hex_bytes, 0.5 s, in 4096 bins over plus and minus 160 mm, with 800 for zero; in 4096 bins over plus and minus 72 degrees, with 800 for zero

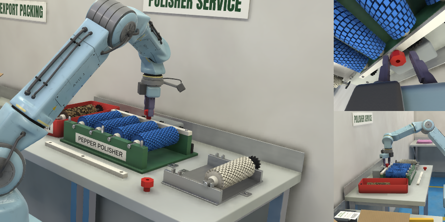R -30 303 1306, 0 100 0, -30 0 95, 41. Camera 404, 2 22 98, 100 -7 0

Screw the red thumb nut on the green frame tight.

7F58048078007FE7A1FE1
